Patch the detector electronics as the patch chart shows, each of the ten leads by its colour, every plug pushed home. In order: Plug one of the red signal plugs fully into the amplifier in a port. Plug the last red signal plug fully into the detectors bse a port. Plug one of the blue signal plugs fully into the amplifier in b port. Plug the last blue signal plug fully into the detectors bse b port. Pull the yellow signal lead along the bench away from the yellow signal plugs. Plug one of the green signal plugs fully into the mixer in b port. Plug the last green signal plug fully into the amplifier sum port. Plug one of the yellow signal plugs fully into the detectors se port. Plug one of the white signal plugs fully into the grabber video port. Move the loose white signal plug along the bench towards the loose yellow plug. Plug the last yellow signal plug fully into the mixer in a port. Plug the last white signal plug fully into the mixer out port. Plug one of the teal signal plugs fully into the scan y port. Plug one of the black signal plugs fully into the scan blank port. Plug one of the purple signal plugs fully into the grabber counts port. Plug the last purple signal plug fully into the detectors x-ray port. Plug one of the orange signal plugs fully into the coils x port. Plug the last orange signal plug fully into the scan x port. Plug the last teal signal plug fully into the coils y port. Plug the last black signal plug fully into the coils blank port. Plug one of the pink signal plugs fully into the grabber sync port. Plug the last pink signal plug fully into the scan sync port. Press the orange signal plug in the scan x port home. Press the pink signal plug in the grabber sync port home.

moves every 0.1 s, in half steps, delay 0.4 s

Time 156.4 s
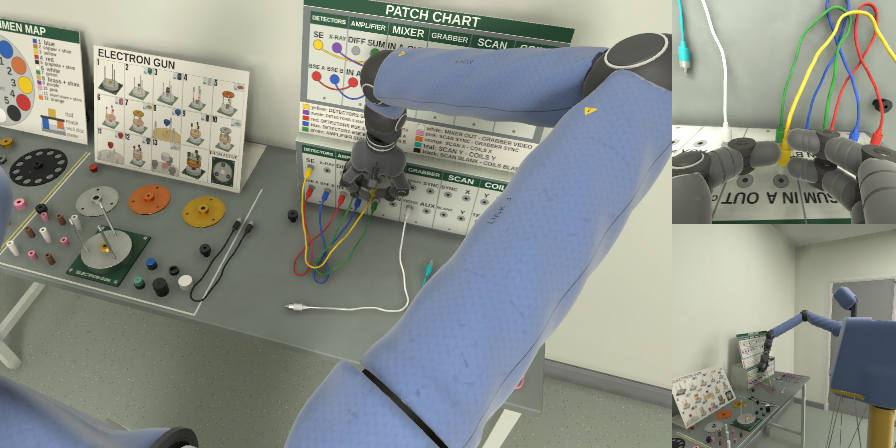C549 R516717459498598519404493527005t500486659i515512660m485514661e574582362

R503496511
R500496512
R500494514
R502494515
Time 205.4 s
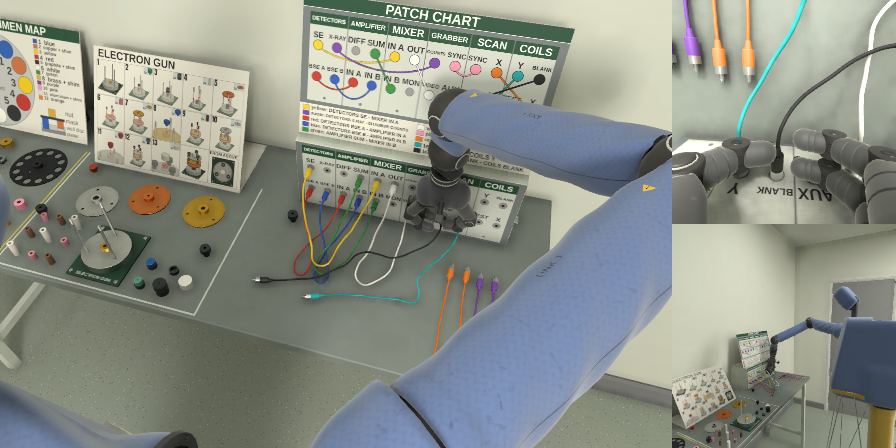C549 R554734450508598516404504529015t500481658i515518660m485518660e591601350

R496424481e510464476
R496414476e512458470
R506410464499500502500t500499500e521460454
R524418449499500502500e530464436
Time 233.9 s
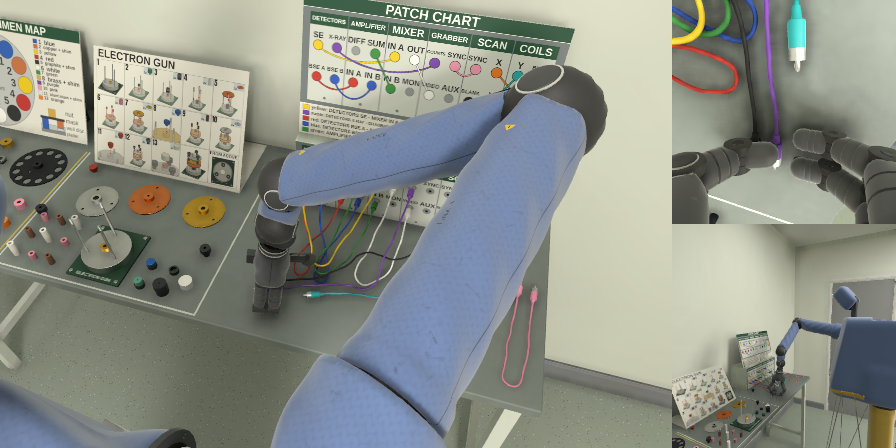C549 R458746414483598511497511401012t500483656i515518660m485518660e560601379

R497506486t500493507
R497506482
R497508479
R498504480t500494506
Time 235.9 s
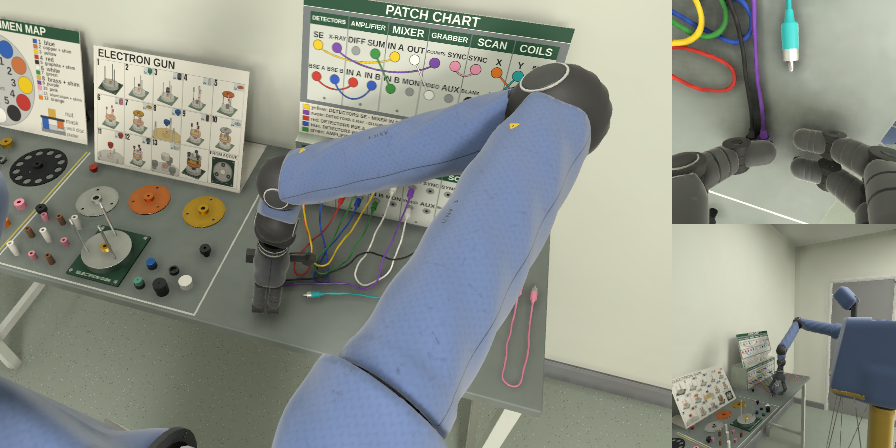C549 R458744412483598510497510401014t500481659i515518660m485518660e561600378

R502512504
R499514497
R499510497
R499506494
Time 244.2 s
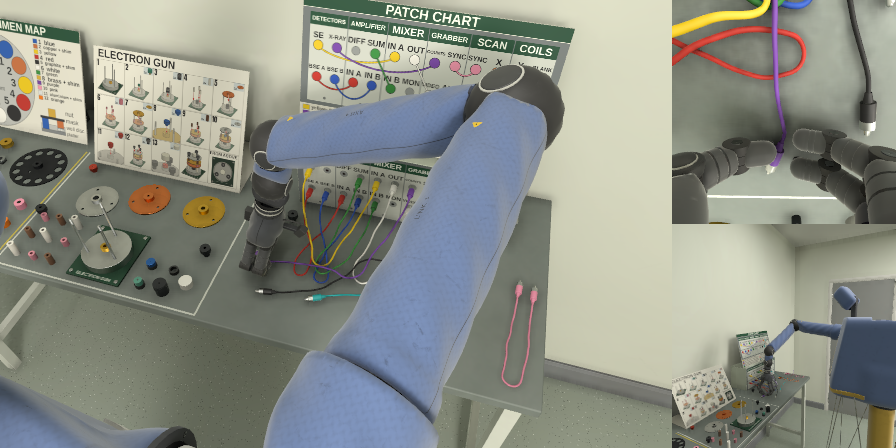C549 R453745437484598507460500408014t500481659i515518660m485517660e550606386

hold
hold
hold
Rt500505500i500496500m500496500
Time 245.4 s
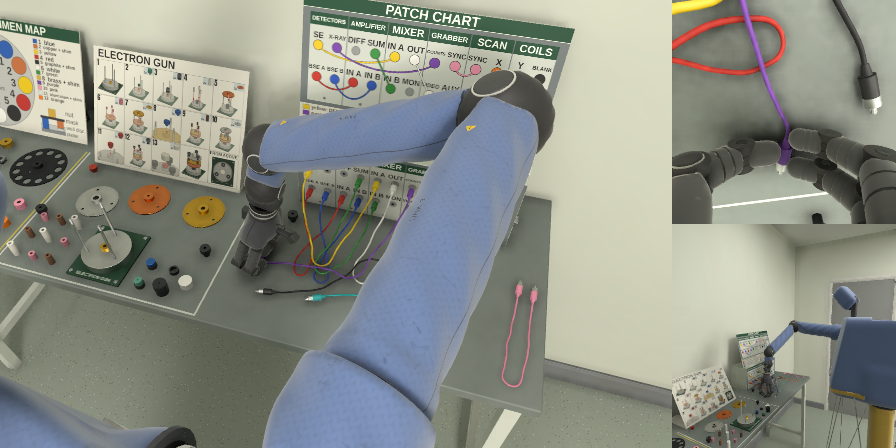C549 R452747437485598509448500414006t500485660i515513661m485514661e549608386

hold
R498492499
R498482499500502500500
R498468499500514500500
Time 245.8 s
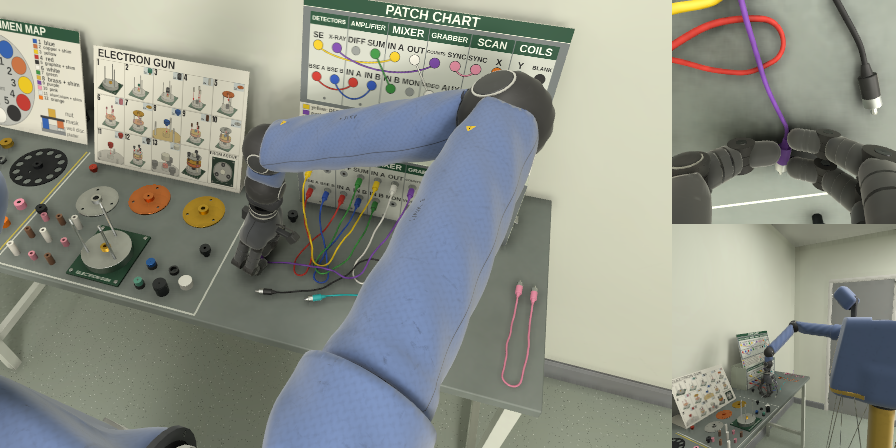C549 R452747437485598509448500414006t500485659i515512660m485514660e549608386

R497456498500526500500
R497438498499536502500
R497422498499542502500e509464489
R500406500499548502500e511452486
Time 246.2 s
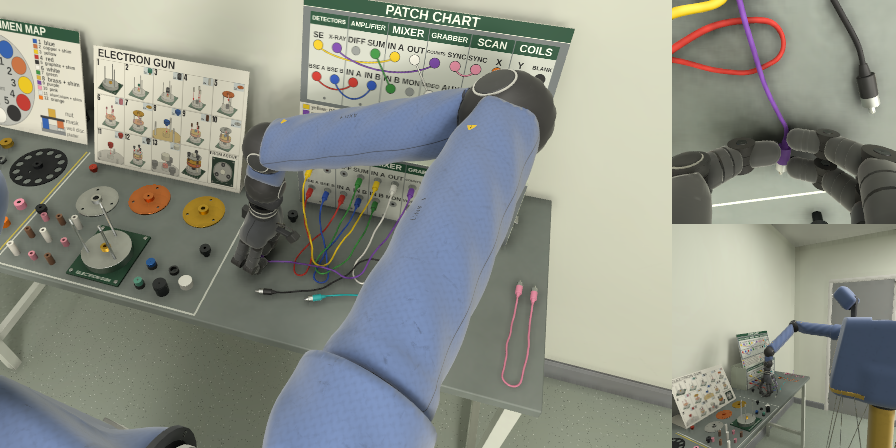C549 R452746437485598509448500415005t500485659i515512660m485514661e549607386

R505404503499550502500e512452484
R522408518499552502500e520458479
R540422530499552502500e520468479
R560446544496554502500e524482480
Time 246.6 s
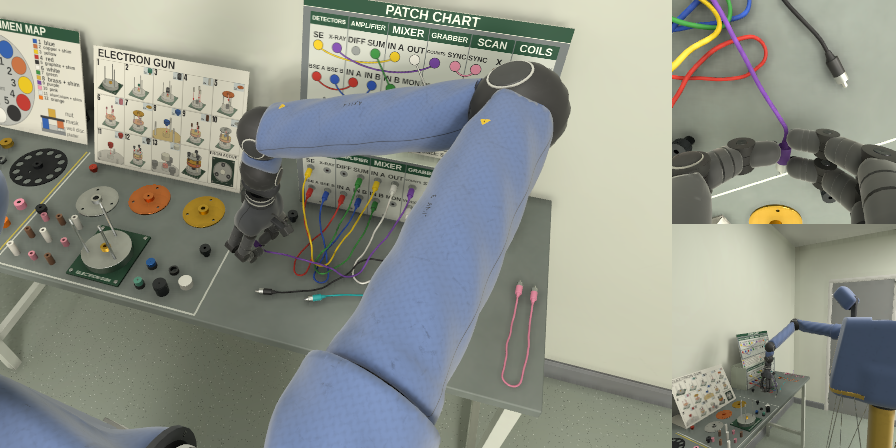C549 R452732437487598513426499433005t500485659i515512660m485514661e552599383

R570468553498554503500
R575484558499550502500
R579490559500550500500
R576496559499548502500e514512492
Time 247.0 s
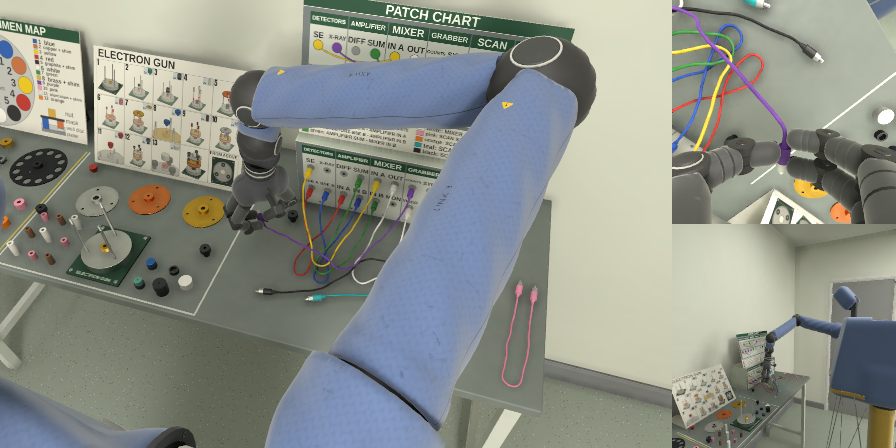C549 R457716441490598516408497460005t500485659i515512660m485514661e555593380

R572502559499544502500
R559510553500534500500
R541518544501524498500
R520522532501512498500
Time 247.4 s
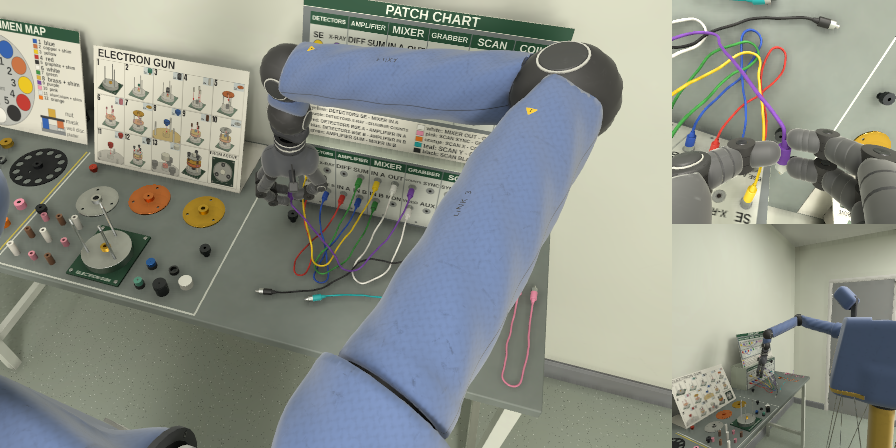C549 R473711453494598518400495497005t500485659i515512660m485514661e561593376

R508520521
hold
R497500501
R497496498503500499500
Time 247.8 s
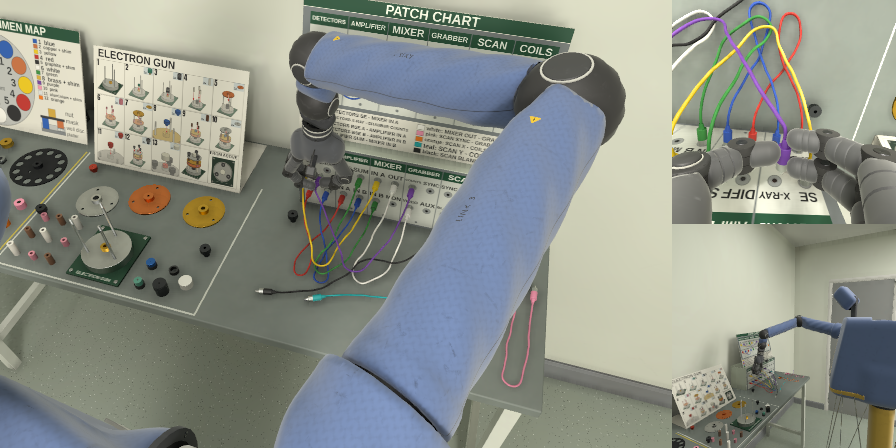C549 R486714464497598517403493523005t500485659i515512660m485514661e562596376

R497498498
hold
hold
hold
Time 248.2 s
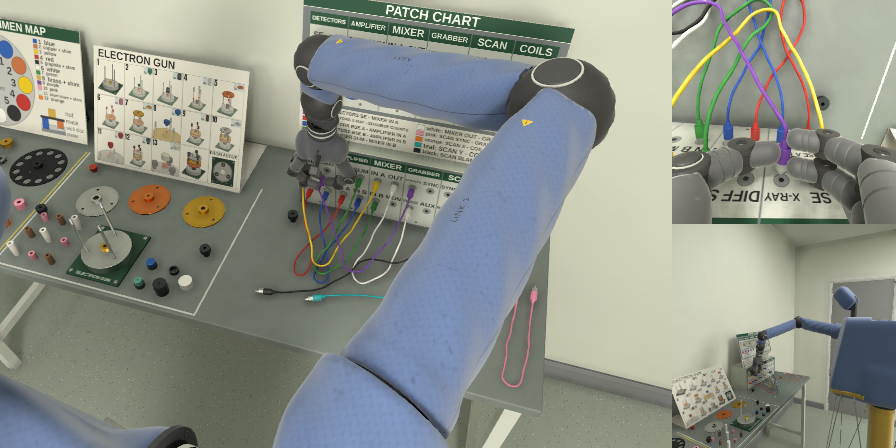C549 R488717467498598518403494524005t500485659i515512660m485514661e561598377

R498496503503496499500
R499496506503492499500
R500498507
R499498506
R500498507
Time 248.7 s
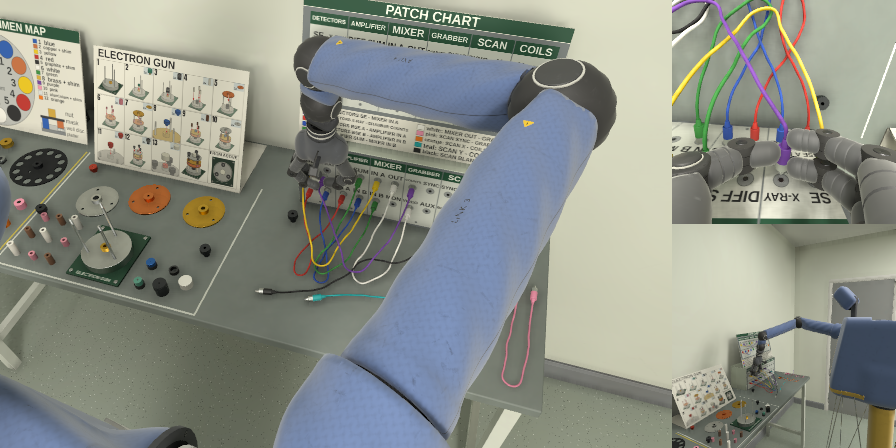C549 R487717467498598519403494524005t500485659i515512660m485514661e561598377

R499496509
R501496510
R500494512e492496505
R500494514e492498505
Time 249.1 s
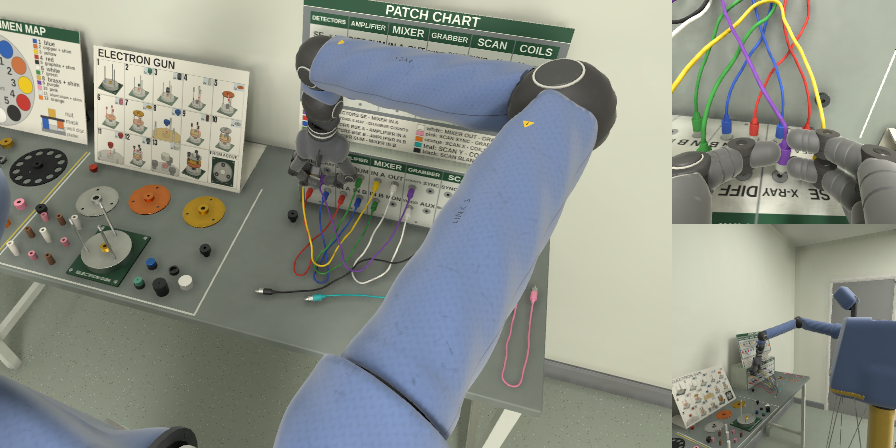C549 R488717469498598520402494521005t500485659i515512660m485514661e561599377

R500492514
R500494512
R500494512
hold
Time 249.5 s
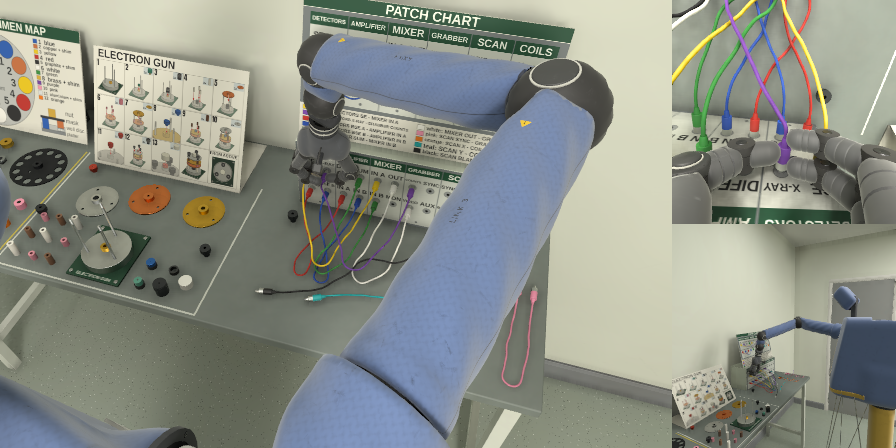C549 R489717471498598519402494521005t500485659i515511660m485514661e560598378

hold
hold
R499494506t500505497i500497499
R497494501t500502498i500501500m500499499
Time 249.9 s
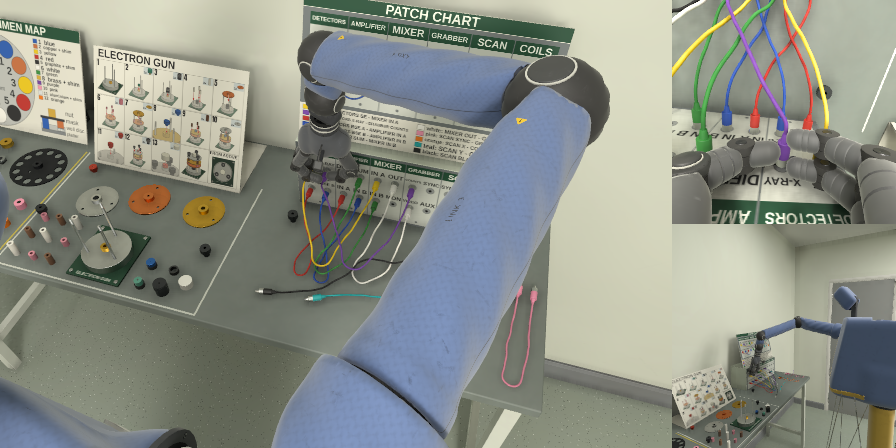C549 R489717472498598519402494521006t500485659i515512660m485513661e559598379

R495494492501504503500t500498499i500505500m500503499
R492494486500510504500t500496499i500506500m500504499
R489496476499512506500m500505500
R485498472500508504500m500503500
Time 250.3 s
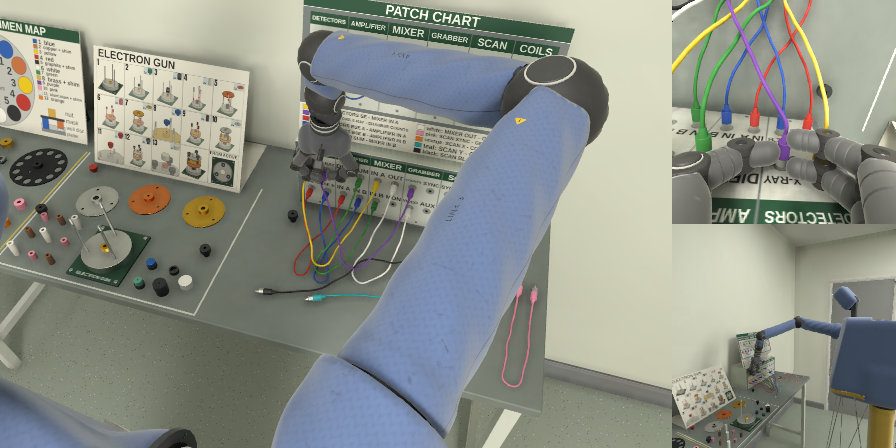C549 R489717473498598519402494521006t500485660i515512660m485513660e559598379

R483500478501504503500
R484500492
R491500506
R497498512
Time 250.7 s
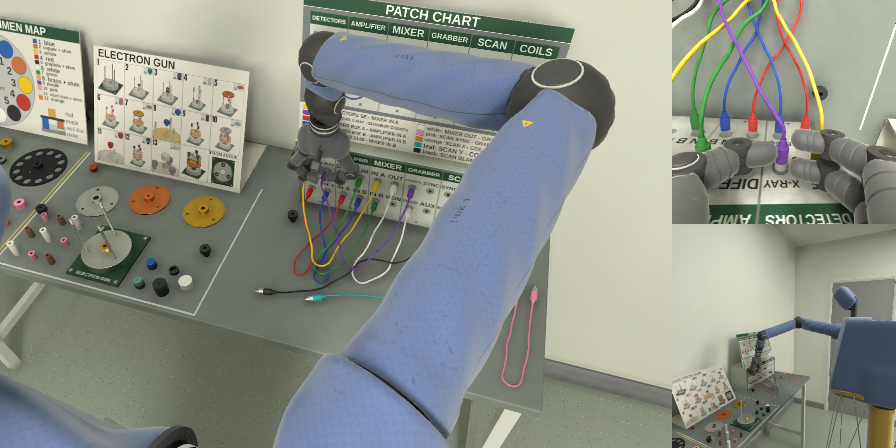C549 R488716470496598519404491527013t500481659i515517660m485517660e561599377

R500496514
R500494512t500501500
R500492512
R500494512
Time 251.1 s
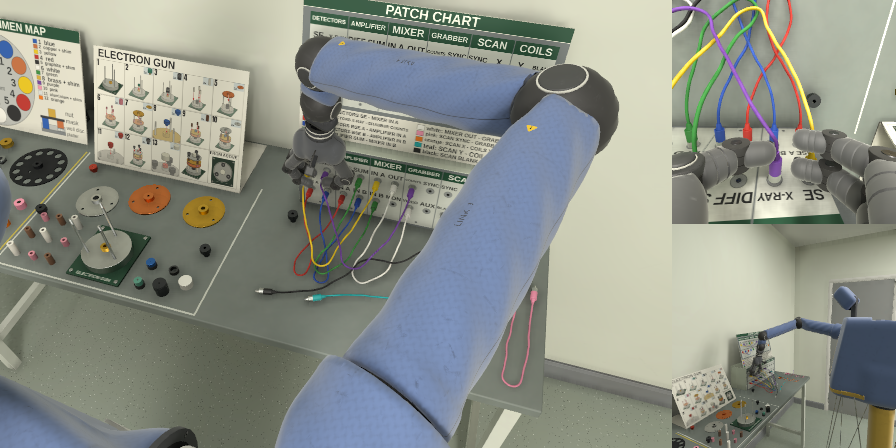C549 R485717468495598520405490528015t500481659i515518660m485518660e562600377

hold
Rt500503499
hold
hold
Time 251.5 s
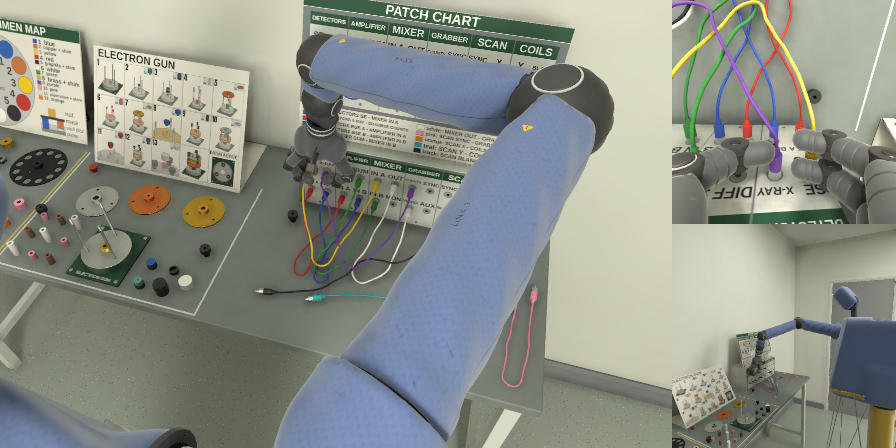C549 R486717470495598519405490529016t500479659i515518660m485518660e561600378

R499492494t500503499e505494496
R500486481t500504499e515490488
R499470476e513480487
R504456474t500500499
R532460471t500498500
